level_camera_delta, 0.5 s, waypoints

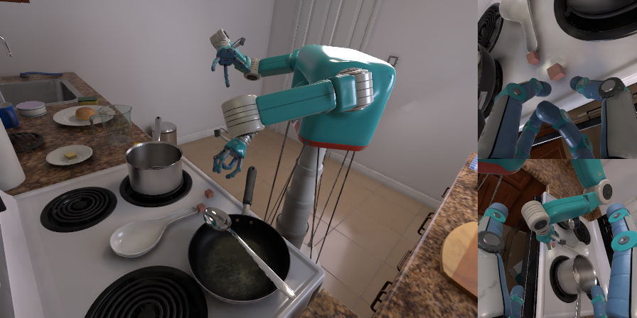R -10 206 1017, 29 39 -88, -95 -2 -32, 126, tips 0 -73 123, 72 0 123, 0 72 123, -72 0 123. L -12 488 709, -44 64 -63, -81 1 58, 42, tips 0 28 123, 18 0 123, 0 -28 123, 15 0 95. Camera 551, 5 52 85, 100 -10 0

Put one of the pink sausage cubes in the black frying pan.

R500500500 L469547449501510500501t500501500i500500500m500500500r500500501
